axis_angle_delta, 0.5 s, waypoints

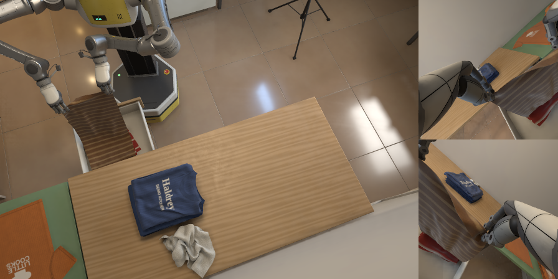R 596 -232 1057, 20 6 -98, 90 38 21, 0, tips 17 40 135, 26 56 136, 6 53 137, -11 51 132. L 537 -9 1103, 20 5 -98, -98 -8 -20, 0, tips 17 -43 135, 23 -56 136, 6 -50 135, -11 -51 131. Base. Camera 1300 432 2459, -33 3 -94, 8 100 0

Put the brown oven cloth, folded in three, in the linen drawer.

right position: 11.1 3.0 -9.8; rotation: -0.26 0.96 0.07 4.1; thumb: 0.3 2.4 -1.0; index: -0.4 -1.3 -0.6; middle: -0.1 -0.9 -0.5
left position: 10.8 2.9 -9.8; rotation: -0.24 0.97 -0.06 4.0; thumb: 0.3 -2.5 -1.1; index: -0.2 1.6 -0.6; middle: 0.0 0.6 -0.3
